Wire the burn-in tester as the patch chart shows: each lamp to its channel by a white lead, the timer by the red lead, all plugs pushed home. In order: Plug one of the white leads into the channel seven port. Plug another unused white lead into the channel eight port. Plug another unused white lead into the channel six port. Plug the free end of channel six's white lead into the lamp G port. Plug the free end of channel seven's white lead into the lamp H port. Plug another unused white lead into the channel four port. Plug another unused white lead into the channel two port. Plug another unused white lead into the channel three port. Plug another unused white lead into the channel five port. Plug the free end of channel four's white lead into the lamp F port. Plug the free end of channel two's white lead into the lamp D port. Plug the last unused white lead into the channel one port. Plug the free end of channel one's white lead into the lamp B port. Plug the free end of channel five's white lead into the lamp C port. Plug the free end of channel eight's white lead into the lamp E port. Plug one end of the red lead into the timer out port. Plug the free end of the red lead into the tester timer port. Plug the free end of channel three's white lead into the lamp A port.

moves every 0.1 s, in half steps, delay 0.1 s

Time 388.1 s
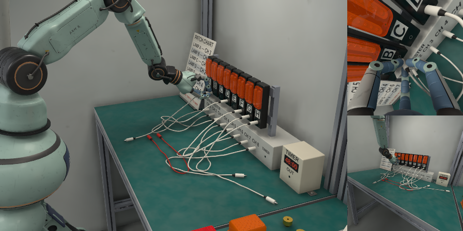C523 R534642623581552527450585483007t500487644i509505645m489506645e450536570

hold
Ri476494485m525490483
R502500501
R504500500
R506500501
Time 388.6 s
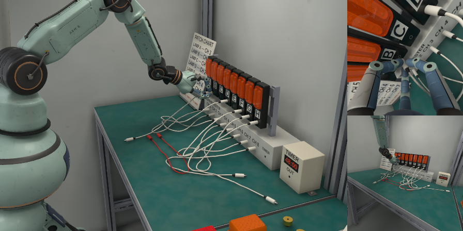C523 R534642623581552527450585483007t500487644i509505645m489506645e451536570

R506500501
R508500503
R510500504
R513502506t500510495i474492482m528489480
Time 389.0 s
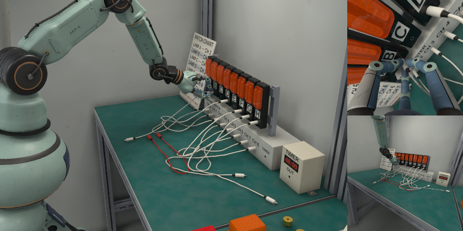C523 R535641623581552527450585483007t500488644i509505645m489506645e451536569

R516502505t500512494i471490479m530487477
R517502506t500514492i469488475m533485473
R519502507
R521502508i469488476m531486475
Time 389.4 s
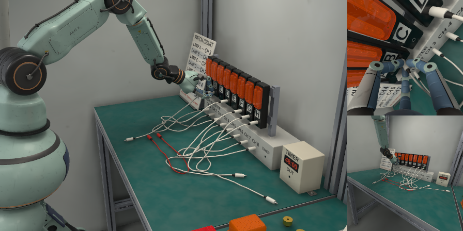C523 R536641624581553527450585483007t500489643i508506645m490507645e452537569

Rt500512493
Rt500516490i473482477m528482477
hold
hold
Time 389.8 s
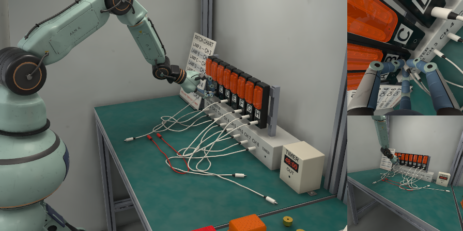C523 R538641624581553527450585483006t500490642i509506645m490507645e452538569

R505502503
R497502501
R496502500i472485477
R494500499
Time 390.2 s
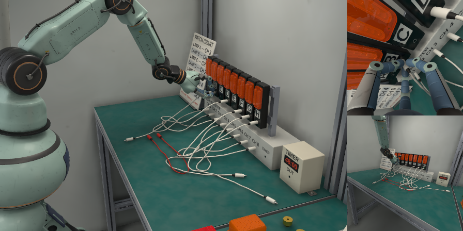C523 R537642624581552527450585483006t500489643i509505645m490506645e452537569

R494500499
hold
hold
Rt500509495i484493490m516492490
Rt500501500i499500500m501500500
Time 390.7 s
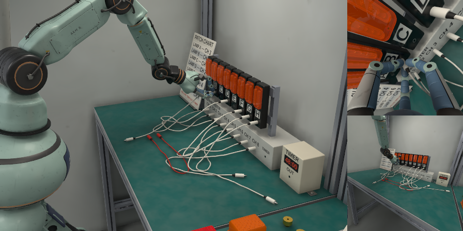C523 R537642624581552527451585483007t500488643i509504645m489506645e452537569

Rt500498500i502501500m498501500
Rt500497500i503502500m497502500
Rt500497499i503502499
hold
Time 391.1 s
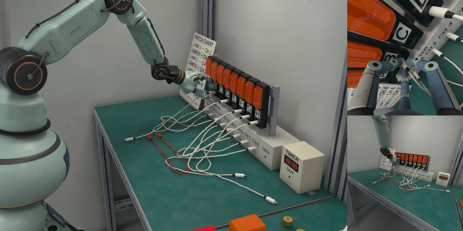C523 R536642624581552527450585483014t500484644i512506645m486507646e451537569

Rt500499500i504502500m497502500
Rt500498502i505503501m496502501
R487496494498498503500t500497503i505503502m496503501
R465488485497496505500t500496502i503503501
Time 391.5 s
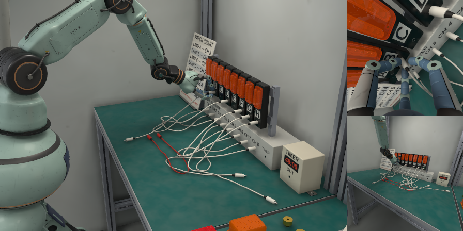C523 R536642624581553527450585483020t500482644i516508645m483509646e451537569

R448476470483484504500i502502501
R443466452462464500500t500498501
R453462440445448494500
R471468437436436489500m499500500
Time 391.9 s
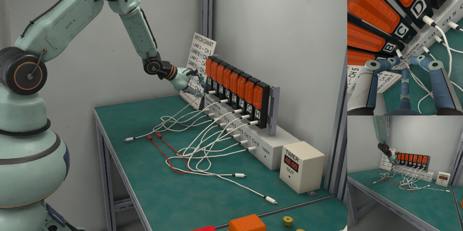C523 R524635614574560531458577451027t500479646i519511647m482511646e446523561

R486476435431428485500t500502499i497498499m503498499
R495480433429428482500t500506497i491495496m508495496
R501484430429430482500t500503499i497498499m503498499
R507486429431430483500t500506498i493496497m506496497
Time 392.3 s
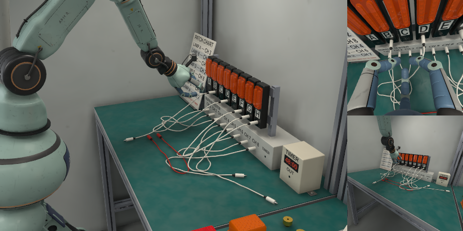C523 R522631600564568535506541409016t500483645i513507644m487508644e444513550

R512488425432430484500t500508497i491495495m509495495
R514490421430430484500t500497502i504503502m496502502
R517494421430430487500
R520496423433432494500
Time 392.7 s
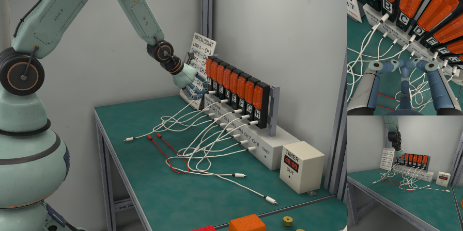C523 R524629584556578529556491418016t500483646i513508645m486507645e444509541

R523496422436434500500i504502502
R524498421439434504500m499501501
R526500417445430506500
R529502416449428506500
